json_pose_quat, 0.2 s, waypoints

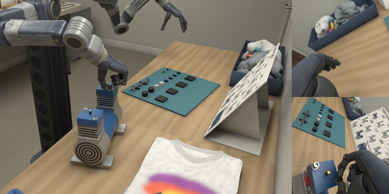R 436 -329 977, 0 1 -100, 51 86 0, 0, tips 13 36 107, 23 55 108, 7 44 70, -10 41 62, -22 40 56. L 374 447 975, 0 0 -100, -97 -26 0, 96, tips 15 12 123, 21 -106 124, 4 -106 125, -13 -107 122, -28 -104 102. Base. Camera 857 -1070 1425, -33 81 -49, 91 40 5
{"right": {"position": [0.436, -0.329, 0.977], "rotation": [0.003, -0.262, -0.965, -0.002], "gripper": 0.000, "thumb": [0.013, 0.036, 0.107], "index": [0.023, 0.055, 0.108], "middle": [0.007, 0.044, 0.070], "ring": [-0.010, 0.041, 0.062], "little": [-0.022, 0.040, 0.056]}, "left": {"position": [0.374, 0.447, 0.975], "rotation": [0.001, -0.793, 0.609, -0.001], "gripper": 0.096, "thumb": [0.015, 0.012, 0.123], "index": [0.021, -0.106, 0.124], "middle": [0.004, -0.106, 0.125], "ring": [-0.013, -0.107, 0.122], "little": [-0.028, -0.104, 0.102]}, "base": [0.000, 0.000, 0.000]}

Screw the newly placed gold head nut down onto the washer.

{"right": {"position": [0.436, -0.329, 0.976], "rotation": [0.001, -0.262, -0.965, -0.002], "thumb": [0.019, 0.041, 0.104], "index": [0.021, 0.051, 0.105], "middle": [0.007, 0.044, 0.069], "little": [-0.021, 0.040, 0.055]}, "left": {"position": [0.374, 0.448, 0.974], "rotation": [0.003, -0.790, 0.613, 0.000]}}
